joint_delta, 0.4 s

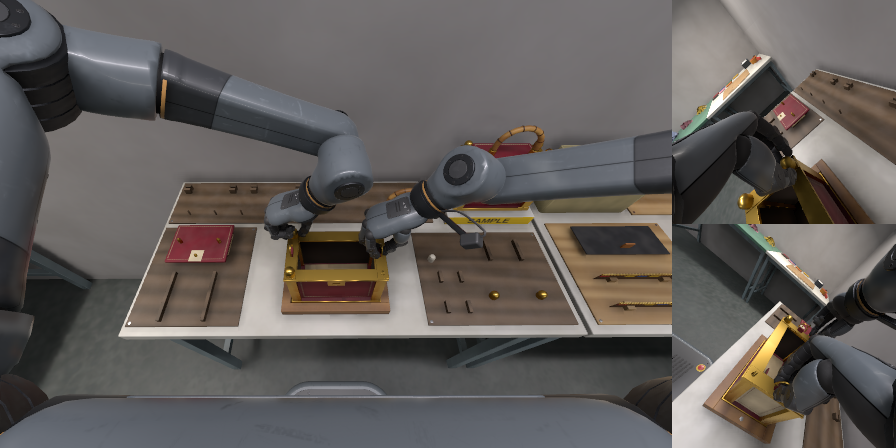R joints 96 78 -122 121 -43 27 107, 394 -88 926, 1 1 -100, 0 100 1, 0, tips 16 37 123, 24 55 125, 6 52 123, -14 42 57. L joints 101 39 -105 101 -90 96 -18, 438 88 929, 0 0 -100, -10 -99 0, 16, tips 17 -30 123, 25 -63 125, 6 -62 125, -13 -40 67. Torso joints 661. Base. Head 0 55. Camera 122 0 1404, 57 0 -82, 0 -100 0

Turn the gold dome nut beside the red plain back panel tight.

R497498498498498500497501t507537480i498473485m500484490r500499500 L506502498516482492480484t502480493i499511496m500511495r500500497 E501500
